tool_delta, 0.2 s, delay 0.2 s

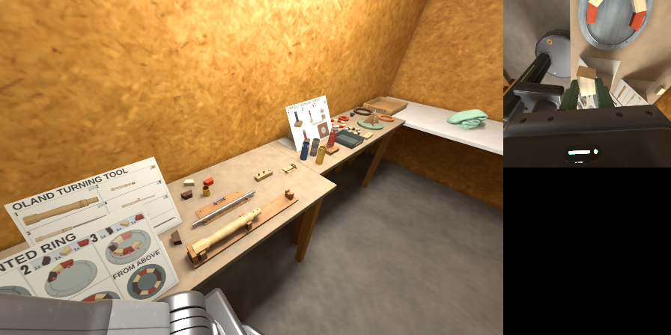R -671 399 -12, 22 96 16, -75 6 66, 28. Base. Camera 689, 0 60 80, 100 0 0

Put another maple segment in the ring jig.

R544515590499493475473 B500500500
